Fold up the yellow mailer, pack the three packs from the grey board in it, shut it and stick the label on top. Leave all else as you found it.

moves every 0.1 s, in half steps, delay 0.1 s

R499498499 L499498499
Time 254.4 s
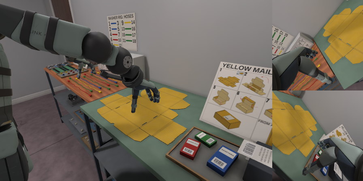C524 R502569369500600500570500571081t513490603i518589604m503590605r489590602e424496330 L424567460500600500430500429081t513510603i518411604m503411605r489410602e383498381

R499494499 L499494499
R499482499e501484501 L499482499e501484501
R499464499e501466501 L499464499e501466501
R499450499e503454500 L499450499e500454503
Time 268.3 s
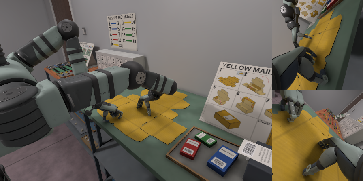C524 R502616433485599497440494580081t512489603i518589604m503590605r489590602e494541368 L463618417510600502403510477031t514491591i513431591m505463562r491466555e425507432

Lt498498500
Rt507510503
Rt507509502 Lt497497499
Rt507508502m500500501
Rt507507501 L506504509t496496499
Rt507506501 L510504511
Rt507505501 L511502513502500497500t496496499
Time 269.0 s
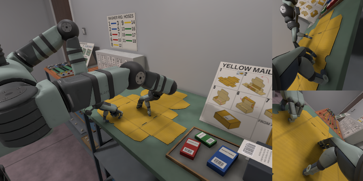C524 R502616433486599496440495580081t512489603i518589604m503591605r489590602e494542368 L463618417509600502403510476032t514492591i513431591m505463562r491466555e425507432

Rt508504500m501499502 L511500513508500491500
L509496512515500483500t495495499
L510494511520500479500t494494498e520522486
Rt509504501m502498502 L508492510521500477500e521534496
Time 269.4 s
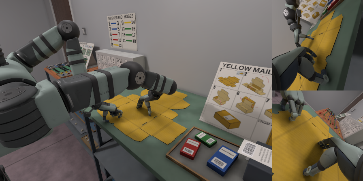C524 R502616433486599496440495580081t511489602i518589604m503591605r489590602e494542368 L464617417517598510404519477033t516493592i513431591m505463562r491466555e427509429

L508492510519500476500t493493497
L507492511518500478500t493493497e537552471
R485544491m502498502 L505492515518500483500t492492496e546560444
Rt509505501m502497502 L509486505515502483500e549560427
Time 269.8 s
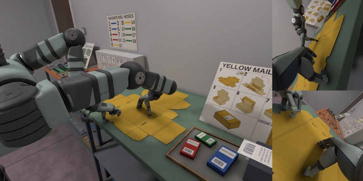C524 R502616434486599496440494580081t512488602i518589604m502591605r489590602e494542369 L463616419529593521408534480031t513491592i513431591m505463562r491466555e434519424

R487544487 L514478499508502486500t494493496
Rm503496502 L517476503
L517476510
Rm504495503 L518474516t498494496
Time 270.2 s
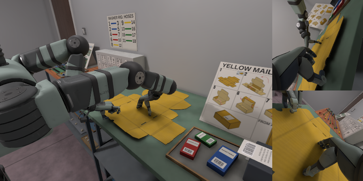C524 R502616433486599496440495580081t512489602i518589604m502592605r489590602e494542369 L464612418534591524410539481030t510491591i513431591m505463562r491466555e438523418

Rt510504501m504494503 L521472522501500498500t499494497
R486546489 L527470528496500500500e434424574
Rt510504501m505493503 L535468531494500499500t498494497e419430591
Rt511504501m505492502 L539468533490498501500t499497498e424444571
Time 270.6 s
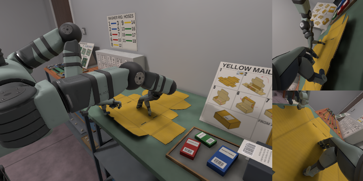C524 R502616434486599497440494580081t513489602i518589604m503592605r489590602e494542369 L468605423533592522410538479025t509485589i513431591m505463562r491466555e426507431

L532470531482492510500t503504501e439446535
Rt507505501 L531474533478484517500t503506502
R484542481t506505501m501493503 L528484538476478520500
Rm501492503 L525498548480474518500
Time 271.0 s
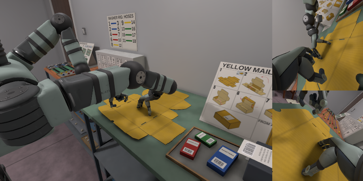C524 R502616434486599496440495580081t514488602i518589604m505591605r489590602e494541369 L474600428524596514409527468028t512488590i513431591m505463562r491466555e417500435

Rt507505501 L521510557487474511500
Rt507505501m502491503 L518522563494476506500
L518530567498482503500
Rt506505501m502490503 L515528556500490500500
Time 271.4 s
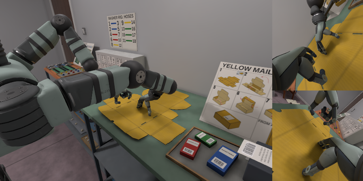C524 R502616434486599496440495580081t513488602i518589604m503592605r489590602e493541369 L478604442515599509415517450030t512490591i513431591m505463562r491466555e416502440

L507516530
hold
Rm502489503 L500500500
hold
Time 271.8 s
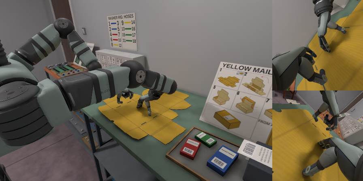C524 R502616434486599496440494580081t513488602i518589604m503591605r489590602e493541369 L479606445515598509416518448030t512490591i513431591m505463562r491466555e416505442

hold
Rm502488503
Rt506505501
hold
Rm502487504 L502478501
L502440501
Rt505505501 L499426497500502500500
Rm502486503 L492446490499508502500
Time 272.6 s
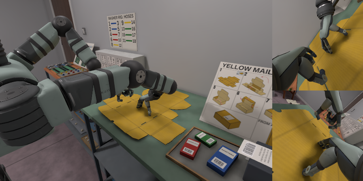C524 R502616434486599496440494580081t513488602i518589604m503591605r489590602e494541369 L479600445515598509416518448030t512490591i513431591m505463562r491466555e413501441

L483480471498516503500
L471506445497520505500
L460522424499522506500
Rm503486503 L455528416500522504500
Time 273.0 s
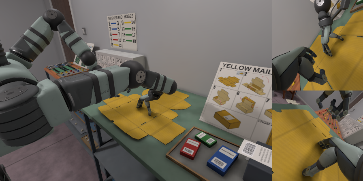C524 R502616434485599497440494580081t513488602i518589604m503591605r489590602e494541369 L474595437513599506410515458030t512490591i513431591m505463562r491466555e409494438

L457532420498522503500
Rm503485502 L462538428497524505500e520520503
L473546448497520505500
Rt505506501 L485552475498512503500
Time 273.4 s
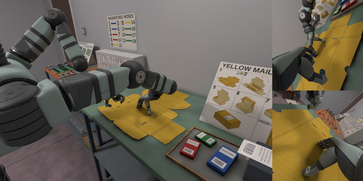C524 R502616434485599497440494580081t513488602i518589604m503591605r489590602e494541369 L467601422512599504405512471030t512490591i513431591m505463562r491466555e412496437

L496558495
Rm503484503 L500564500
L502554501
R486542484 L500528500
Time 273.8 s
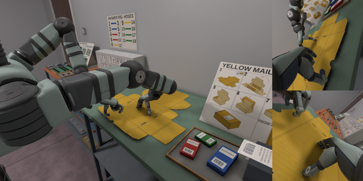C524 R502616434486599496440494580081t513488602i518589604m503591605r489590602e493541369 L465612419510599503403511476030t512490591i513431591m505463562r491466555e418506440

Rt504507502
hold
Rm503483503
hold
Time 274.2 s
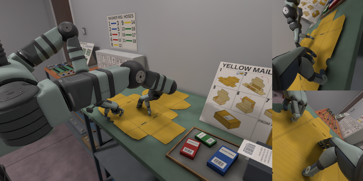C524 R502616434485599497441494580081t513487602i518589604m504591605r489590602e493541369 L465616419510599503403511476030t512490591i513431591m505463562r491466555e420509440

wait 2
Rt503507501
hold
Rm502483503
hold
Rt504507502
hold
Rt504508502m503482503
Rm503482503 L501502503
Rt504509502 L500504507500504500500
L498506511
L499508513500506500500
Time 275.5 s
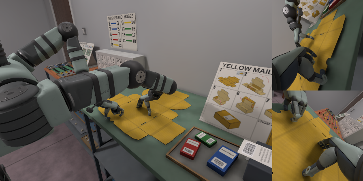C524 R502616434485599497441494580081t513487602i518589604m503591605r489590602e493541369 L465616420510599502403511477030t512490591i513431591m505463562r491466555e419509441

Rm503481503 L500508512t500501500
L500510507
L501512503
L500514500
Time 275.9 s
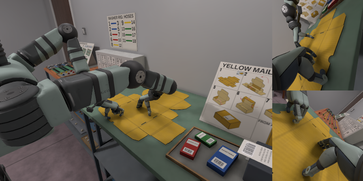C524 R502616434485599497441494580081t513487602i518589604m503591605r489590602e494541369 L465618421510599502403511480030t513490591i513431591m505463562r491466555e418511444

Rt504509502 L500500500
Rm503480503
hold
L502502501t501501500
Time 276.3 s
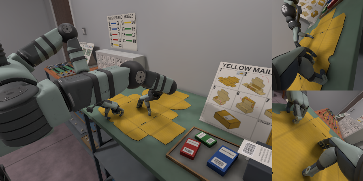C524 R502616434485599497441494580081t513487602i518589604m504591605r489590602e494541369 L465617421510599502403510480030t512490591i513431591m505463562r491466555e418510444

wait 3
Rm502480502
Lt501500500
Rt503510502m502479502 L497500498
L489500491
L485500486
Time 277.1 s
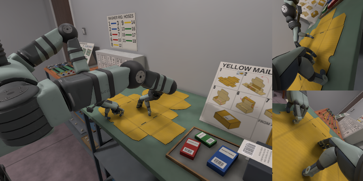C524 R502616434485599497441494580081t513487602i518589604m503590605r489590602e494541369 L464617421510599502403511480030t513490591i513431591m505463562r491466555e418510444

L483504485
L487506490
L495508497
L504504505t499500500
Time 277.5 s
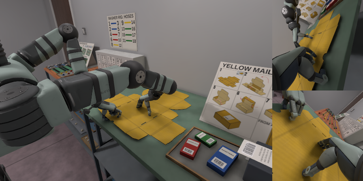C524 R502616434485599497441494580081t513487602i518589604m503590605r489590602e494541369 L461618419510599502403511480030t514490591i513431591m505463562r491466555e419511443

Rt503511503 L511504509i499500500
L513502510
Rm502479502 L511502509
L513502510
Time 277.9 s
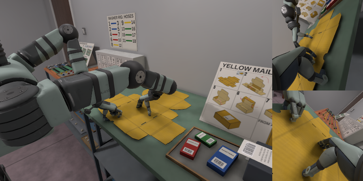C524 R501616434485599497441494580081t513487602i518589604m503590605r489590602e494541369 L462618420510599502403510480031t514491591i513431591m505463562r491466555e418511444

L514502511
R489544484 L513504510t498498500i500499501
Rm503480503
Rm503480503 Lt498498499
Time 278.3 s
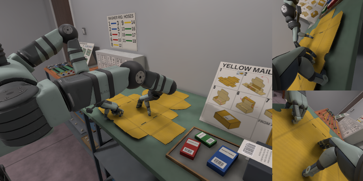C524 R501616434485599497441493580081t512486602i518589604m503589605r489590602e494541369 L464618421511599502403511480030t513491591i513432591m505463562r491466555e418511444

hold
Li499498501
Rm504480503 Li499497502
Rt504511502
hold
Rt504510502
L504504505i499497502
Rt503509502m503479502 L509504508
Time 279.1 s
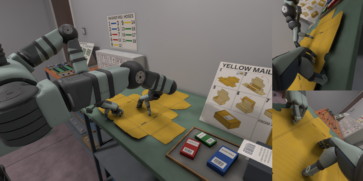C524 R502616434485599497441494580081t513488602i518589604m504590605r489590602e494541369 L464618421511599502403512480029t513490591i513432591m505463562r491466555e418511444

Rt503508502 L511502509503500499500i499497502
L508498507511500490500i499497502
Rm503479502 L504494505519500481500
Rt504509502 L502490504522500476500i500501499
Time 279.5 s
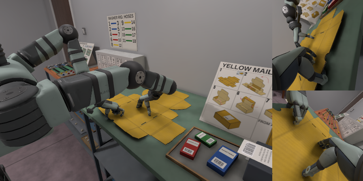C524 R501616434485599497441493580081t513487602i518589604m503589605r489590602e494541369 L465618422514599505403515480031t514490591i512429593m505463562r491466555e419512444

L502490504522500476500t497499500i500502499
Rm503480502 L502488501522500476500i500502499
L501486498522500476500
L502486501518502478500i500501499
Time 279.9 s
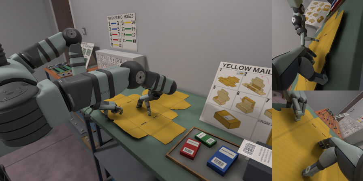C524 R501616434485599497441493580081t513487602i518589604m504590605r489590602e493541369 L466615422532592522408536485031t513491591i513430592m505463562r491466555e422520445

L501484503515500483500
R488544481 L503480499
Rt503508501 L502480504502500497500t498499499
Rm501481503 L505474503
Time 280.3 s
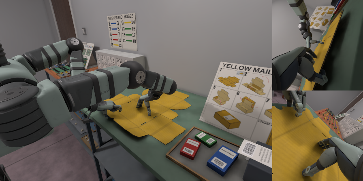C524 R501616434485599497441494580081t513487602i518589604m505589605r489590602e493541369 L466612423540587529412545488031t512491591i513431591m505463562r491466555e419527451

Rm501482503 L510468503498502499500
L516456508489502503500e496406460
Rm501482503 L523450516482500506500t498498498e497370428
Rt502508502m500482503 L529456525480494514500e477400458
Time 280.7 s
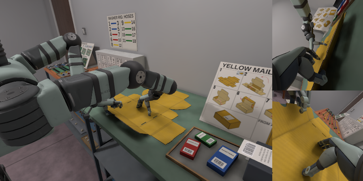C524 R502616434485599497441494580081t514488602i518589604m505589605r489590602e494541368 L468607424541587526412545488031t512491591i513431591m505463562r491466555e418517448

L532470531479490520500e465444493
L530482535478484521500e468468506
L528490536478482521500
L525496536480480521500t499499499
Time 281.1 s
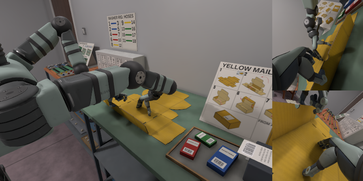C524 R501616434485599497440493580081t513488602i518589604m504589605r489590602e494541368 L473600429528595514409531473030t512490591i513431591m505463562r491466555e412501442

Rt503509502m501483502 L522502544484478518500t500499499
L519514554490478513500
L518526563496478507500
L520534564499484502500t499500499
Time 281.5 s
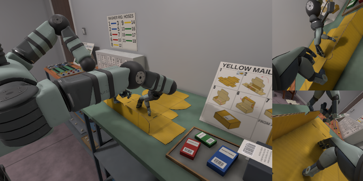C524 R501616434485599497440493580081t512488602i518589604m503589605r489590602e494541369 L477600436517598507411518459029t513489591i513431591m505463562r491466555e412501443

L518532555500490500500
L509524536
Rt503509502m501483502
Lt498501499
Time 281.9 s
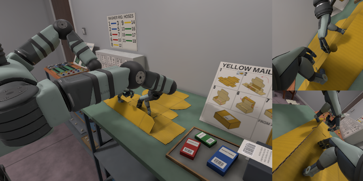C524 R501616434485599497440494580081t513488602i518589604m503589605r489590602e494541369 L480605447516598508414518452029t513489590i513431591m505463562r491466555e413506446

Rm501484502
hold
Lt499502499
Lt499502500
Rm502484503
Rt503510502
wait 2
Rm501484503
Lt500501499
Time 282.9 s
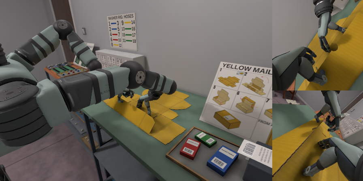C524 R501616434485599497440494580081t513488602i518589604m504590605r489590602e494541369 L480605447515598508414517452030t512490591i513431591m505463562r491466555e413506446

hold
Rm501484503
Lt501500499
hold
Rm501485503
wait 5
Lt501501500
hold
hold
hold
Lt501500499
hold
Lt501499499
hold
Rt503510503m501485504
hold
hold
Rm501486503
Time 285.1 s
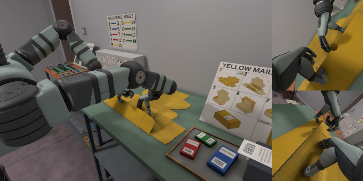C524 R501615434485599497440493580081t513488602i518589604m503589606r489590602e494541368 L480605447515598508414517452030t513490591i513431591m505463562r491466555e413506446

hold
Rt503510502
hold
Rt503509502m501487502 L484498504500504500500t499500500
L454492510500508500500
Rt503508501 L430494511500510500500
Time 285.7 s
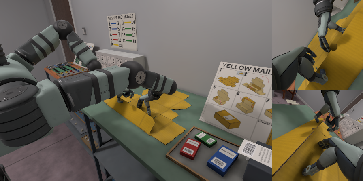C524 R501615434485599497440494580081t513489602i518589604m503589606r489590602e494541369 L478605447516598508413517453030t514490591i513431591m505463562r491466555e409505448

R488544486t503507501 L418506508500514500500
Rt503506501 L421514515500516500500
L428518529500520500500e407524560
L440520541499524502500e402532557
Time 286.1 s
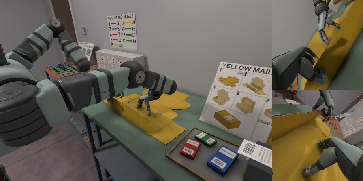C524 R501616434485599497440494580081t513488602i518589604m503590605r489590602e494541369 L461606449516598507409518463030t513490591i513431591m505463562r491466555e393505458

Rt503506501 L451518545499528502500
Rm501487503 L488508542500532500500
L533496534501536498500
Rm501488503 L558490524500538500500
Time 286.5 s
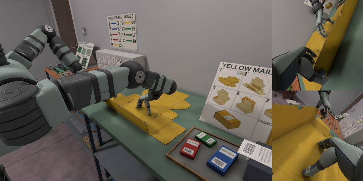C524 R501616434485599497440494580081t512488602i518589604m503589605r489590602e494541368 L454608457517598503404517479030t513490591i513431591m505463562r491466555e381510464

Rt504506501 L559490510500540500500
L550492498500540500500
L545494488500538500500
L541494478500538500500
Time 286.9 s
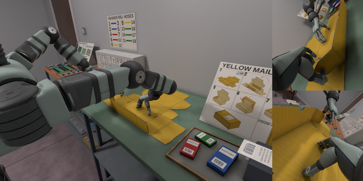C524 R501616434485599497440494580081t513488602i518589604m503589605r489590602e494541369 L466606459518598498402518510031t513490591i513431591m505463562r491466555e388512463

Rt504506501 L535496470500538500500
L529496464500540500500
L527496460500540500500
Rm501488503 L522498452500538500500t501500500
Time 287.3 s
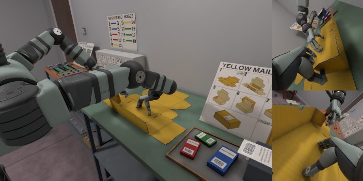C524 R501616434485599497440494580081t513488602i518589604m503589605r489590602e494541369 L473605453516598494409517537030t512490591i513431591m505463562r491466555e395513461

Rt504507502 L517500445500538500500
L506500436500538500500
L495502431500534500500
L483510429499530502500
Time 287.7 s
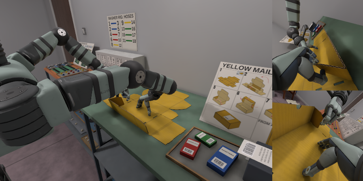C524 R501616434485599497440494580081t513488602i518589604m503589605r489590602e494541369 L475605442514598490421517558031t513491591i513431591m505463562r491466555e400514459

L473520430499524502500
Rm501489502 L475522449500516500500
Rt503507501 L486512477
Rm502489502 Lt501499500
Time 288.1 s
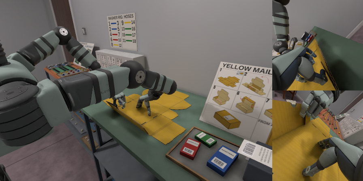C524 R501616434485599497440494580081t513488602i518589604m503589605r489590602e494541369 L470607429512599488432517571031t513490591i513431591m505463562r491466555e404513457

Rm502490503
hold
Rm501489503
R488542486
L502502501
Lt500501500
L503504499
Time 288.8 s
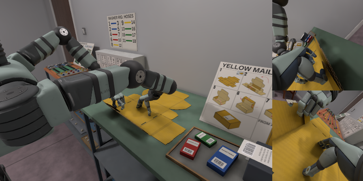C524 R501616434485599496440494580081t513489602i518589604m504590605r489590602e493541369 L470608428512599488432517572030t513490591i513431591m505463562r491466555e404513457

hold
Rt504507502 L502502501
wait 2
Rm501488504
Rm501489504
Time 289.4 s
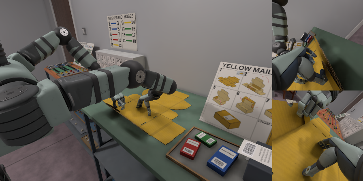C524 R501616434485599496440494580081t513488602i518589604m503589605r489590602e493541369 L470608428512599488432517572030t513490591i513431591m505463562r491466555e404513457

hold
Rt504507501 L501488510
Rt504506501 L504454533497496501500e470480507
L498426553500492500500t501500500
